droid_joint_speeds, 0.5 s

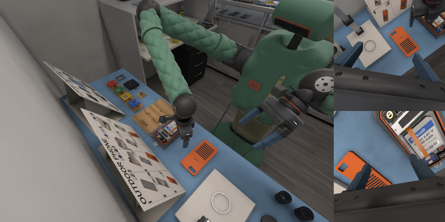R joints -54 144 58 120 111 -69 99, 643 -95 880, 0 -1 -100, -45 -89 0, 86. L joints 103 53 -69 142 -100 85 -139, 553 115 1066, 62 -27 -73, -65 -70 -29, 110. Torso joints 460. Base. Camera 914 156 1483, -40 -52 -75, -77 64 -4

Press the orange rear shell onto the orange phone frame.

[-0.09, 0.03, 0.10, 0.03, -0.05, -0.03, -0.59, 0.11, 0.00, 0.00, 0.00, 0.00, 0.00, 0.00, 0.00, 0.00, 0.000, 0.000, 0.000, 0.000]
